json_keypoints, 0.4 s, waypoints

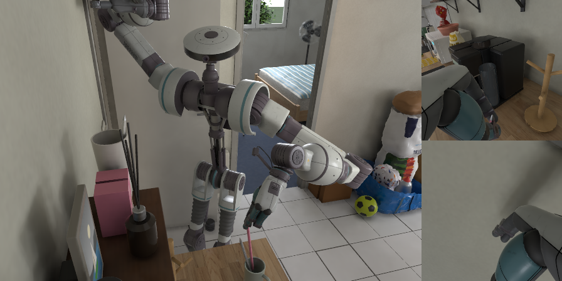R 413 -111 916, 79 60 11, 60 -80 2, 119, tips 21 -14 152, 30 130 154, 6 130 155. L 476 414 285, 24 -36 -90, -91 -40 -8, 0, tips 22 -46 153, 25 -67 155, 8 -55 82. Camera 1200 708 997, -76 -45 -47, -52 86 0
{"right": {"points": [317.5, -182.9, 902.7, 370.9, -55.4, 913.9, 454.4, -166.4, 917.3], "thumb": [21.3, -13.6, 151.9], "index": [30.0, 129.6, 153.6], "middle": [5.7, 130.2, 154.5]}, "left": {"points": [448.0, 457.3, 393.3, 467.3, 410.2, 284.1, 485.5, 418.2, 285.8], "thumb": [21.8, -45.6, 152.8], "index": [24.8, -66.9, 155.1], "middle": [8.4, -55.4, 82.0]}}

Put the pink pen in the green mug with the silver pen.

{"right": {"points": [316.1, -182.8, 902.9, 369.5, -55.3, 914.1, 453.0, -166.3, 917.6]}, "left": {"points": [440.6, 466.0, 332.3, 461.0, 419.5, 223.1, 479.2, 427.6, 224.8], "thumb": [22.9, -49.6, 151.8], "index": [25.7, -63.0, 154.2], "middle": [8.4, -55.3, 81.6]}}
